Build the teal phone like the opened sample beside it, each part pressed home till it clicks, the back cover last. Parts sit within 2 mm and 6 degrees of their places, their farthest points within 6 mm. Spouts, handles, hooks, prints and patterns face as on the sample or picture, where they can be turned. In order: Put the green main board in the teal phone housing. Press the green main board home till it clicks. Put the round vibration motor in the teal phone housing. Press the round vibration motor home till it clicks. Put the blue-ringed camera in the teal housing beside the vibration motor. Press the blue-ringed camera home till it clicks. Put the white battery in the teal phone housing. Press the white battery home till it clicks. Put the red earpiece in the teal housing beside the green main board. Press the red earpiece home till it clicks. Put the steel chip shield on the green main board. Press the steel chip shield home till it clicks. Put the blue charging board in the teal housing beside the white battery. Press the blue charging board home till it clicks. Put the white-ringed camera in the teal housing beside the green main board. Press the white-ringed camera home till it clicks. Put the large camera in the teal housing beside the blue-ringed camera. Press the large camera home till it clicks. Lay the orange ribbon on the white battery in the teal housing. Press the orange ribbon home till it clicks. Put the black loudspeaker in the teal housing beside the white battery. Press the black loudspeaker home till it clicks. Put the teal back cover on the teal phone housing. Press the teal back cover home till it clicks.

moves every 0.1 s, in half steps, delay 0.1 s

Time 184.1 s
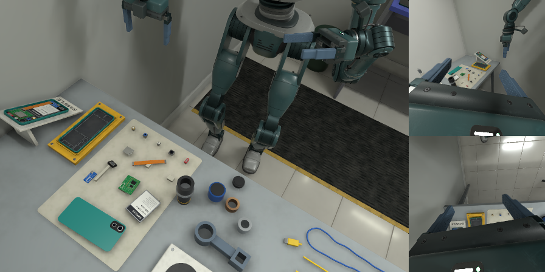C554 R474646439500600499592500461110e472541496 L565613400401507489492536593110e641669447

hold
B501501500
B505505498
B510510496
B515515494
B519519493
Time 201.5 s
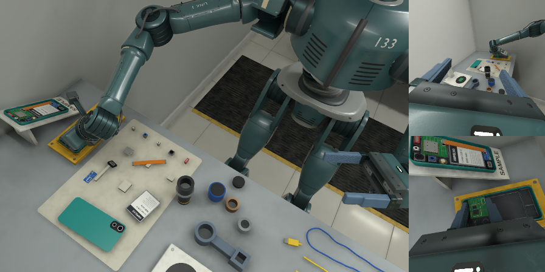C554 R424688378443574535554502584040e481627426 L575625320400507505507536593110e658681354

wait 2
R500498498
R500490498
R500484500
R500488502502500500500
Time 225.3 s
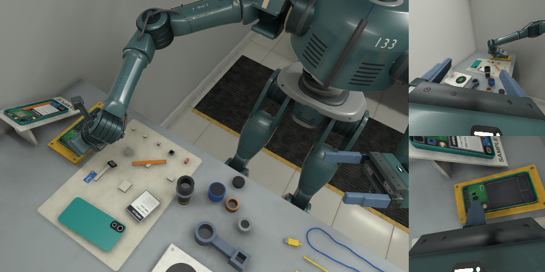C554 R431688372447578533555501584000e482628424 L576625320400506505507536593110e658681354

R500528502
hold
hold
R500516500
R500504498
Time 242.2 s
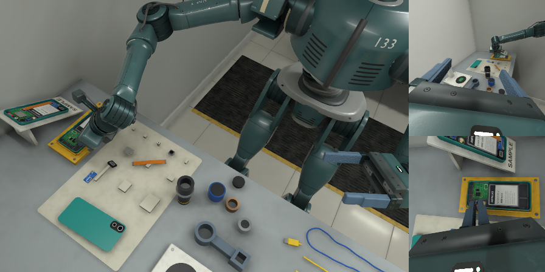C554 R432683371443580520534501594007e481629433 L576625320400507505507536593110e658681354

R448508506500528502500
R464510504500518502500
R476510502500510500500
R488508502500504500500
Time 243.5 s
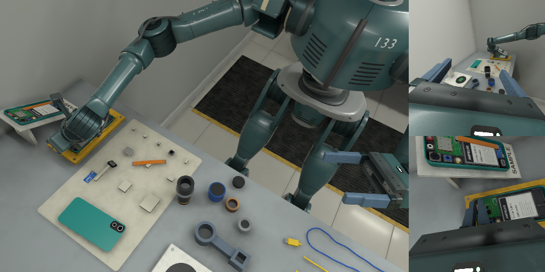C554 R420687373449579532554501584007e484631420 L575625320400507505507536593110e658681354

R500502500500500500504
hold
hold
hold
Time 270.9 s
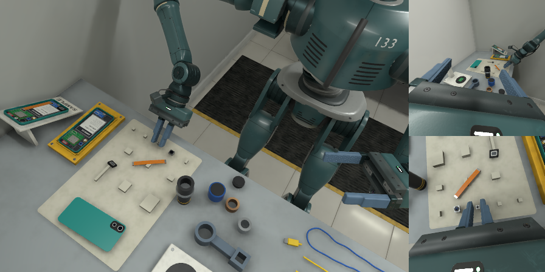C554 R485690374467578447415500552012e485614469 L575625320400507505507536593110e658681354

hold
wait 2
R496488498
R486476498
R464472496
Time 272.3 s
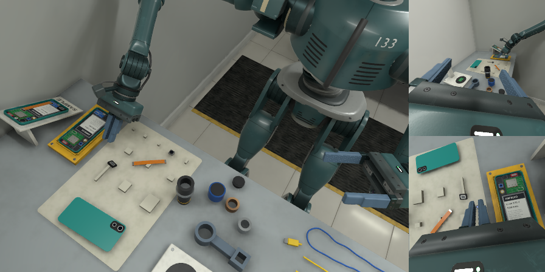C554 R449682370467578447415500553008e484612469 L576625320400507505507536593110e658681354

R398506488
R414508490
R430510492500502502500
R452514494
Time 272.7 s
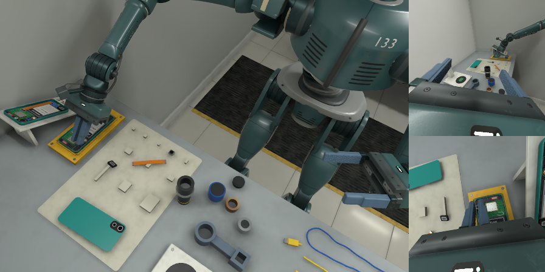C554 R430683368467578447416500554008e482616461 L575625320400507505507536593110e658681354

R474514498
R490510500
hold
hold
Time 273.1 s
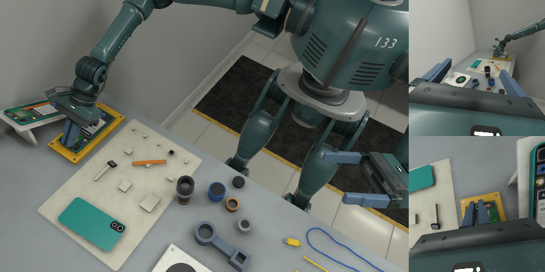C554 R425685367466578448416500554008e481618457 L576625320400507505507536593110e658681354

R500500500
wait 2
R500506500
R500512500
R500514500
R500510500
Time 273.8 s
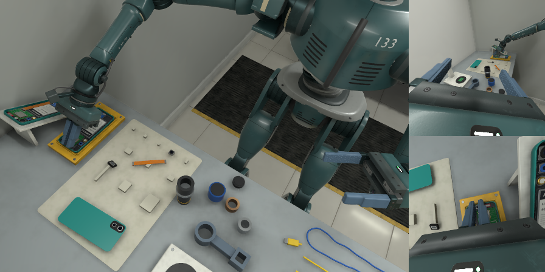C554 R425686367466578448416500554008e481619456 L576625320400507505507536593110e658681354

Re498496496
R500502500500500500504
hold
hold
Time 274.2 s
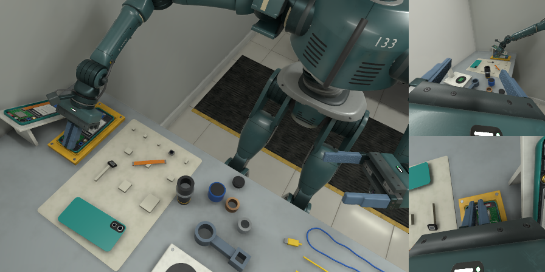C554 R425688367466578448416500554009e481618456 L575625320400507505507536593110e658681354

hold
R500498500
R500492500
R500486500
R500488500
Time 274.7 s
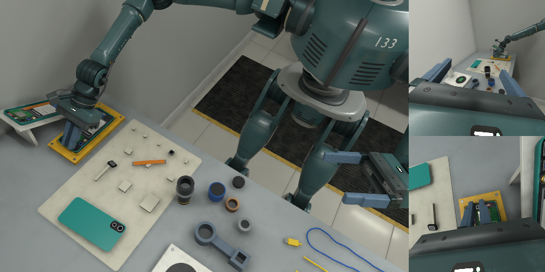C554 R425687367466578448416500554012e481618456 L575625320400507505507536593110e658681354

hold
hold
hold
R500500500500500500488
hold
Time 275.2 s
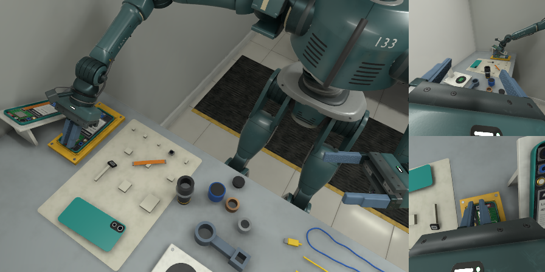C554 R425686367466578448416500554012e481618456 L575625320400507505507536593110e658681354

hold
hold
R500506500
R500514500
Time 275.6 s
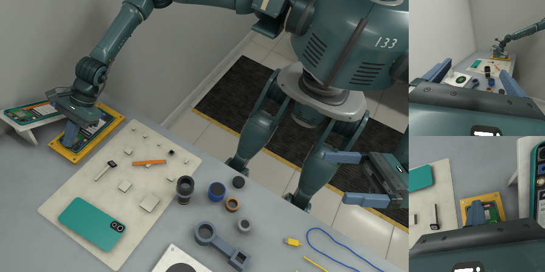C554 R425686367466578448416500554000e481618456 L575625320400507505507536593110e658681354

R500520502
R502522504
R502524504
R502532506502500498500
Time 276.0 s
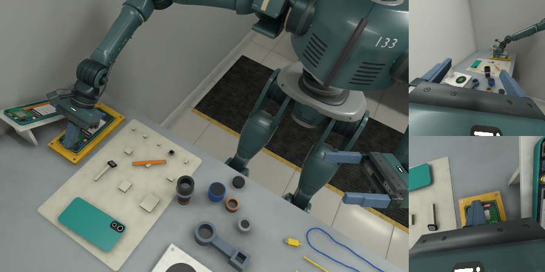C554 R425687367465577447416500554000e481619456 L576625320400506505507536593110e658681354

R502534506
hold
hold
R502520502
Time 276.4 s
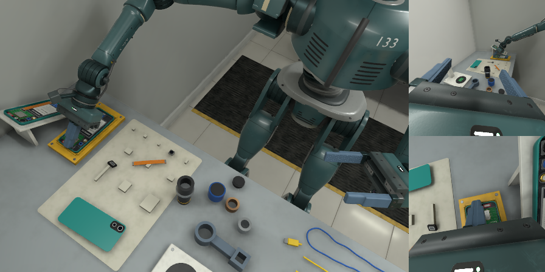C554 R425688367465576446416500554000e481619456 L576625320400506505507536593110e658681354

R500504500
R500492498
R504482498
R520476498
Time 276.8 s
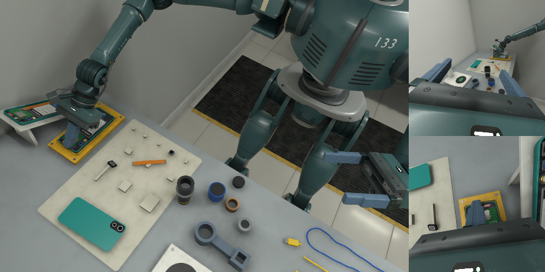C554 R424687367466578448416500554000e481619456 L575625320400507505507536593110e658681354

R542478502500500500524
R568486500
R588490500
R602494500
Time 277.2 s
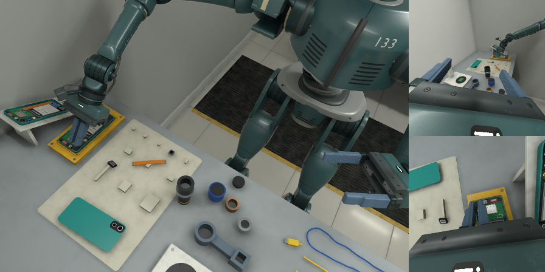C554 R432683367466578447416500554012e482616460 L575625320400507505507536593110e658681354

R608494502
R612498500
R612500500500502498500
R610502500
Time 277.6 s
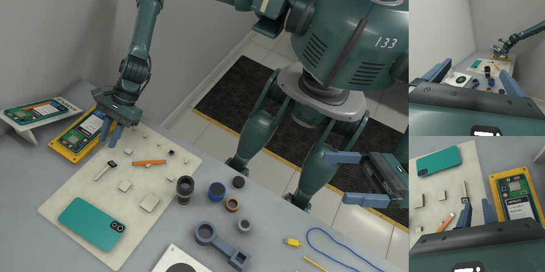C554 R455682367466578447416500554024e483614466 L576625320400507505507536593110e658681354

R610504500
R610506500
R606508500e494514478
R592510500502500500500
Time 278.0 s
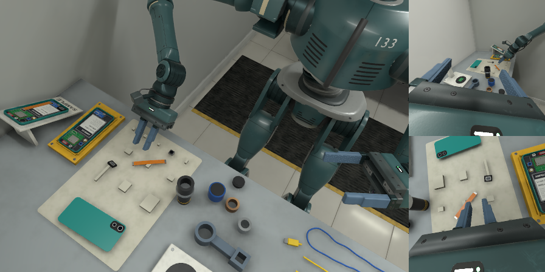C554 R477682367466578448416500555024e483616466 L576625320400507505507536593110e658681354

R572510500
R552514500
R532512500
R514508500
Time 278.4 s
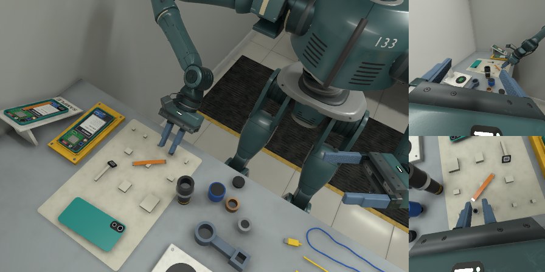C554 R493685367465578448417500555024e482620461 L576625320400507505507536593110e658681354

hold
hold
hold
hold
R500510500
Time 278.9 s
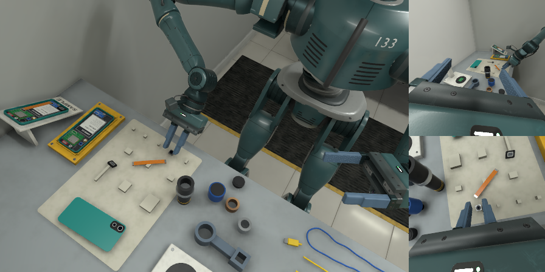C554 R495686367466578448417500555024e482621460 L575625320400507505507536593110e658681354

R500520500500498500500
R500520500
R498514502
hold
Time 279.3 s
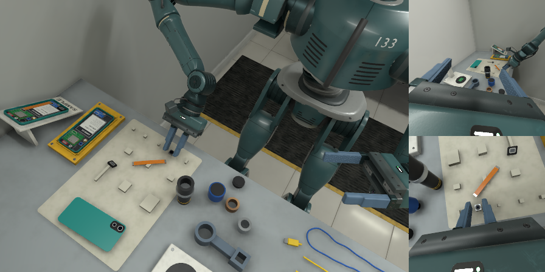C554 R495689367466578448416500554024e482622460 L575625320400507505507536593110e658681354

R500502500
hold
R500500500500500500487
R500500500
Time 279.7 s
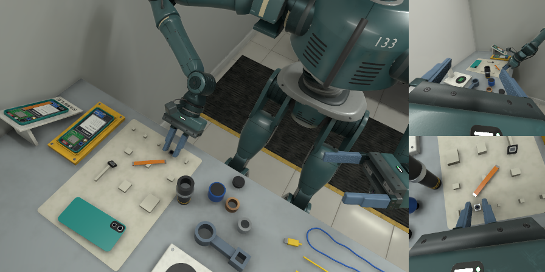C554 R495689367466578448416500554024e482622459 L575625320400507505507536593110e658681354

hold
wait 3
R494488500
R482476500
R458468498
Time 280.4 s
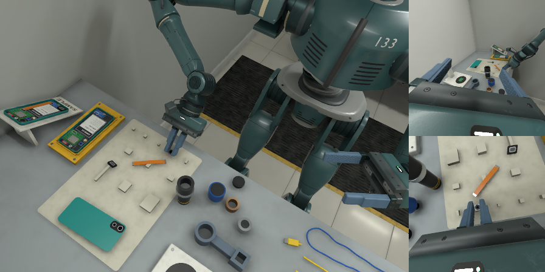C554 R495689367466579448416500554014e482621460 L575625320400507505507536593110e658681354

R432472498
R410480498
R396486498
R388488496
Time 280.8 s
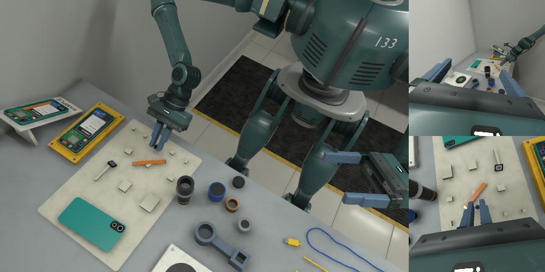C554 R482683367466579448416500554014e483616465 L576625320400507505507536593110e658681354

R386492496
R388496498
R386498498
R388502498
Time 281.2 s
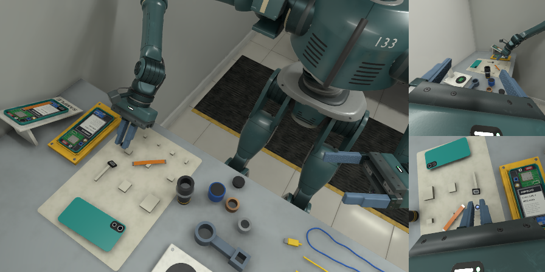C554 R459681366466579448416500554014e483614466 L576625320400507505507536593110e658681354

R394506496e490502472
R406508498
R424512498
R448516500500500500500
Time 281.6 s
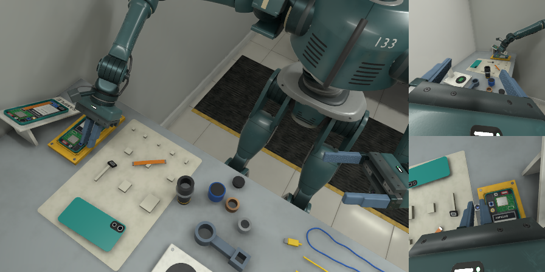C554 R437682366466578448416500554014e481615461 L575625320400507505507536593110e658681354

R468514500
R486508500
hold
hold
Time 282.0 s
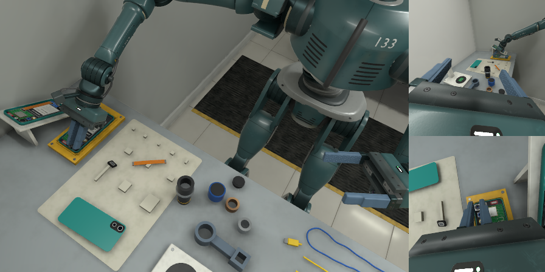C554 R429685366467579448416500554014e481617457 L575625320400507505507536593110e658681354

hold
hold
R500506500
R500512500
R500512500
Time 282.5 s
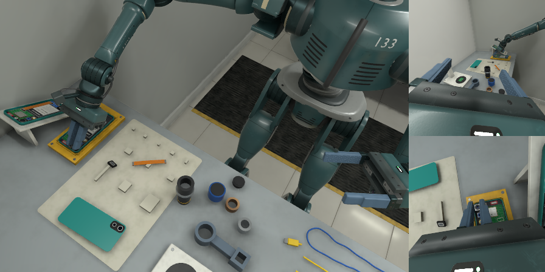C554 R429685366466578448416500554014e481617457 L576625320400507505507536593110e658681354

R502508500
hold
R502502500500500500504
hold
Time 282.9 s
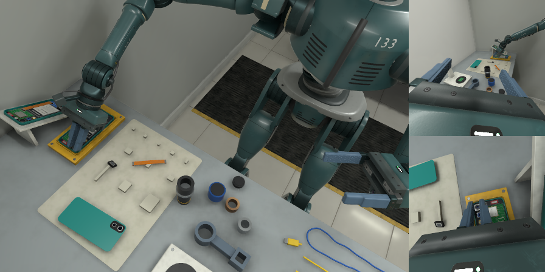C554 R429687366466578448416500554014e481617457 L576625320400507505507536593110e658681354

hold
hold
R500498500
R498494500
R498490500
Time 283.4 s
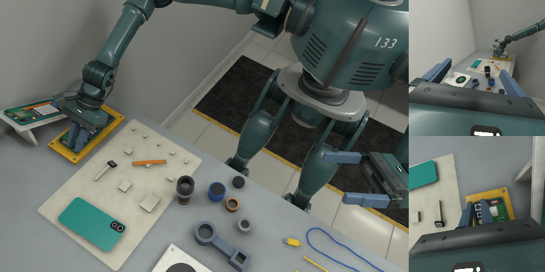C554 R429687366466578448416500554018e481617457 L575625320400507505507536593110e658681354

R498492500
R500496500
hold
hold
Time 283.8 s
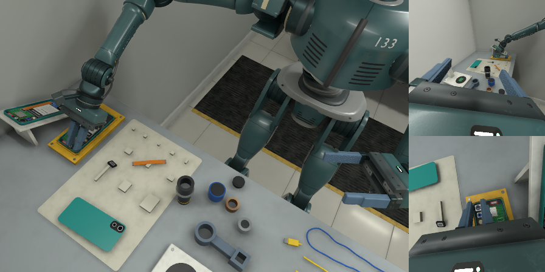C554 R429686366466578448416500554018e481617457 L575625320400507505507536593110e658681354

R500500500500500500483
hold
hold
hold
R500504500
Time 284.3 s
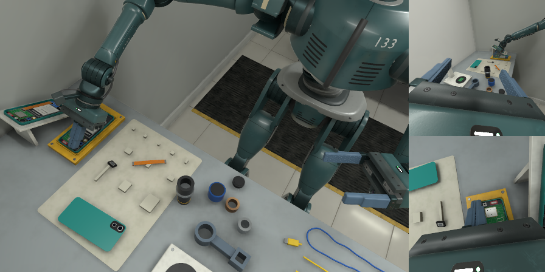C554 R429686366466578448416500554000e481617457 L575625320400507505507536593110e658681354

R500512502
R500520504
R500522504
R500524504
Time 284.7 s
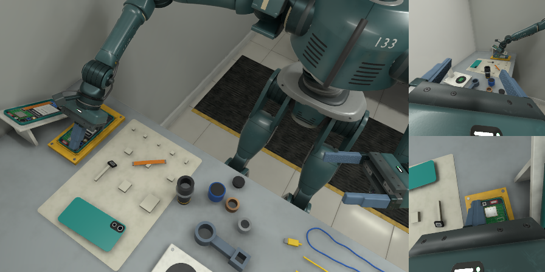C554 R429687366466578448416500554000e481618457 L576625320400507505507536593110e658681354

R500532506
R502534506
hold
hold
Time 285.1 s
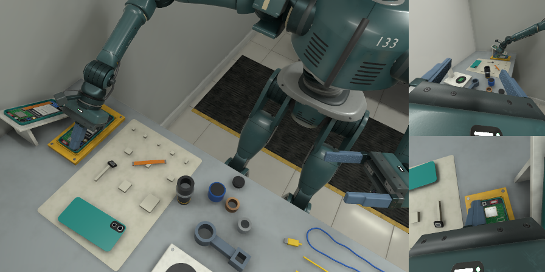C554 R429687366465577446416500554000e481618457 L576625320400506505507536593110e658681354

R500520502
R500506498
R500494498
R502484498
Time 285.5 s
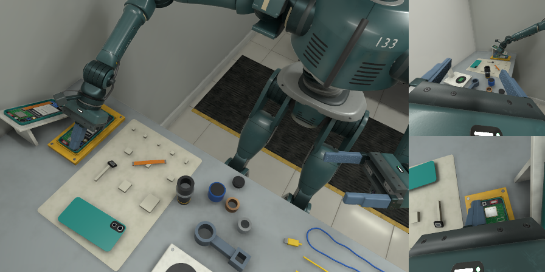C554 R429687366466578447416500554000e481618457 L576625320400506505507536593110e658681354

R516476496500508500500
R534478496500516500522
R554486494500524500500
R568490494500530500500
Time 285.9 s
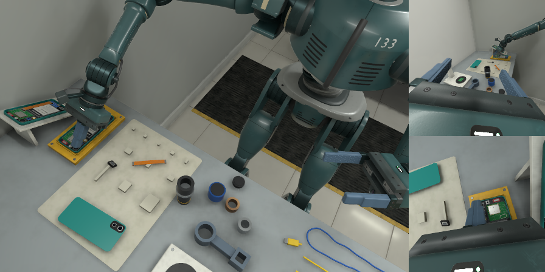C554 R432684365464578450419500559000e481616458 L575625320400507505507536593110e658681354

R578494492500536500500
R582496492498538502500
R582498490498540502500
R582500490498540500500
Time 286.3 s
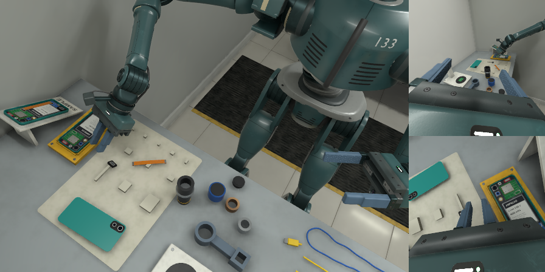C554 R448682364452578459435500576022e481617458 L576625320400507505507536593110e658681354

R584502490500540500500e494526444
R584506494500538500500e496526438
R584506492500538502500
R580510494500538502500
